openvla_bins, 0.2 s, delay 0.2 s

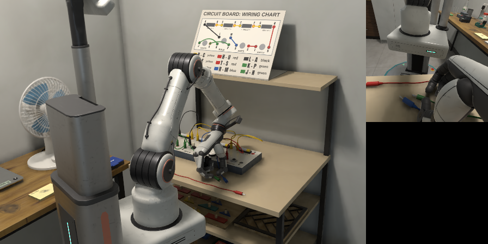R 131 226 1607, 24 97 -7, -89 19 -42, 2, tips 25 49 153, 26 84 156, 9 62 103, -14 57 92, -30 56 83. Camera 1519, -5 -94 -34

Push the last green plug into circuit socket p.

128 130 129 128 128 128 8 128 128 128 128 128 128 128 128 128 128 128 128 128 128 128
